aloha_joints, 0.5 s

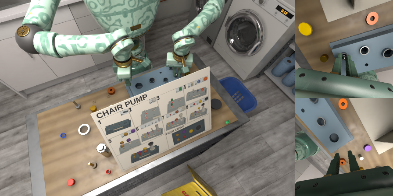R joints 77 39 -83 106 112 -110 35, 438 -163 150, 0 0 -100, 92 -40 0, 23. L joints 69 22 -84 89 100 -105 68, 457 76 81, 0 0 -100, -52 -85 0, 12. Torso joints 418. Base. Camera 850 -250 729, -45 19 -87, 43 90 -3
[1.211, 0.377, -1.462, 1.553, 1.753, -1.828, 1.193, 0.11, 1.336, 0.678, -1.442, 1.846, 1.947, -1.917, 0.607, 0.21, 0.418, 0.000, 0.000, 0.000]

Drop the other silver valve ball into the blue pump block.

[1.209, 0.382, -1.462, 1.562, 1.745, -1.824, 1.196, 0.21, 1.336, 0.678, -1.442, 1.846, 1.947, -1.917, 0.607, 0.21, 0.418, 0.000, 0.000, 0.000]
